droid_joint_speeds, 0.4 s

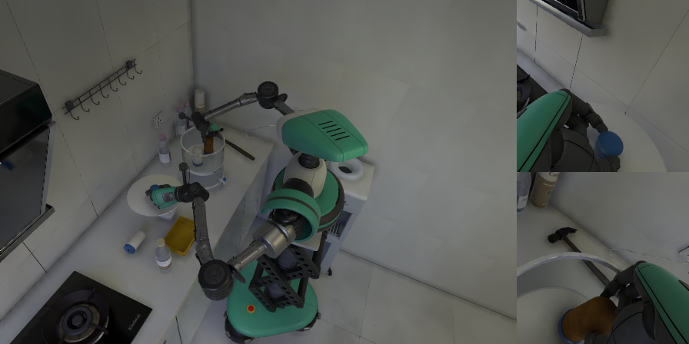R joints 104 37 -116 84 80 -102 141, 517 -287 241, 0 0 -100, -13 -99 0, 25, tips 15 19 124, 16 75 125, 7 44 69, -10 40 61, -21 40 55. L joints 73 63 -77 127 -159 69 -37, 544 168 345, 63 -52 -58, -64 -77 0, 18, tips 15 -24 124, 15 -69 125, 6 -45 63, -10 -43 56, -22 -42 51. Torso joints 359. Base. Camera 19 872 1366, 13 -68 -73, -95 -29 11

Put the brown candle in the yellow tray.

[0.25, 0.60, -0.21, 0.83, -0.74, 0.91, -1.36, 0.92, 0.000, -0.009, 0.007, -0.001, 0.011, 0.009, 0.000, 0.000, -0.012, 0.000, 0.001, -0.006, -0.002, 0.003, -0.007, -0.01, 0.00, -0.01, -0.02, -0.01, -0.02, 0.00, 0.98, 0.000, 0.000, 0.000, 0.000, 0.000, 0.000, 0.000, 0.000, 0.000, 0.000, 0.000, 0.000, 0.000, 0.000, 0.000, 0.003, 0.000, 0.000, 0.000]
